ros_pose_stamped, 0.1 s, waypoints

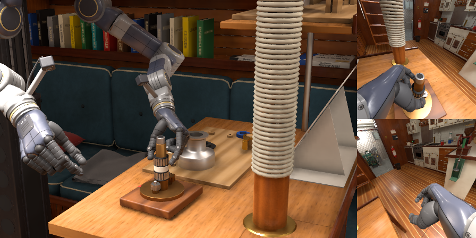R 519 -468 1084, 61 36 -71, 50 -87 -1, 20, tips 15 23 124, 15 71 125, 6 43 74, -10 41 66, -21 39 59. L 516 -135 978, -7 -62 -78, -99 13 -1, 32, tips 15 -14 124, 15 -79 125, 6 -44 72, -10 -41 63, -22 -39 58. Base. Camera 1083 -1165 1440, -43 85 -29, 89 45 -1
right_pose: {position: {x: 0.5187, y: -0.4681, z: 1.0836}, orientation: {x: -0.893, y: -0.236, z: -0.369, w: 0.102}}
right_gripper: {position: 0.0198}
right_thumb: {thumb_x: 0.0152, thumb_y: 0.0226, thumb_z: 0.1238}
right_index: {index_x: 0.0153, index_y: 0.0714, index_z: 0.1251}
right_middle: {middle_x: 0.0062, middle_y: 0.0434, middle_z: 0.0739}
right_ring: {ring_x: -0.0096, ring_y: 0.0405, ring_z: 0.0658}
right_little: {little_x: -0.0213, little_y: 0.0386, little_z: 0.0595}
left_pose: {position: {x: 0.5162, y: -0.1347, z: 0.9785}, orientation: {x: 0.621, y: -0.709, z: 0.223, w: 0.248}}
left_gripper: {position: 0.0322}
left_thumb: {thumb_x: 0.0150, thumb_y: -0.0141, thumb_z: 0.1241}
left_index: {index_x: 0.0145, index_y: -0.0787, index_z: 0.1251}
left_middle: {middle_x: 0.0060, middle_y: -0.0440, middle_z: 0.0719}
left_ring: {ring_x: -0.0098, ring_y: -0.0413, ring_z: 0.0628}
left_little: {little_x: -0.0217, little_y: -0.0389, little_z: 0.0576}
base: {forward: 0.0000, left: 0.0000, turn_left: 0.000}

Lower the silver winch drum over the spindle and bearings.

right_pose: {position: {x: 0.5186, y: -0.4676, z: 1.0838}, orientation: {x: -0.892, y: -0.241, z: -0.369, w: 0.102}}
right_gripper: {position: 0.0194}
right_thumb: {thumb_x: 0.0153, thumb_y: 0.0226, thumb_z: 0.1239}
right_index: {index_x: 0.0152, index_y: 0.0711, index_z: 0.1250}
right_middle: {middle_x: 0.0061, middle_y: 0.0435, middle_z: 0.0747}
right_ring: {ring_x: -0.0097, ring_y: 0.0401, ring_z: 0.0653}
right_little: {little_x: -0.0211, little_y: 0.0386, little_z: 0.0596}
left_pose: {position: {x: 0.5162, y: -0.1330, z: 0.9807}, orientation: {x: 0.621, y: -0.709, z: 0.223, w: 0.248}}
left_gripper: {position: 0.0323}
left_thumb: {thumb_x: 0.0151, thumb_y: -0.0139, thumb_z: 0.1241}
left_index: {index_x: 0.0145, index_y: -0.0789, index_z: 0.1252}
left_middle: {middle_x: 0.0060, middle_y: -0.0436, middle_z: 0.0741}
left_ring: {ring_x: -0.0097, ring_y: -0.0405, ring_z: 0.0662}
left_little: {little_x: -0.0207, little_y: -0.0389, little_z: 0.0596}
base: {forward: -0.0002, left: -0.0001, turn_left: 0.000}
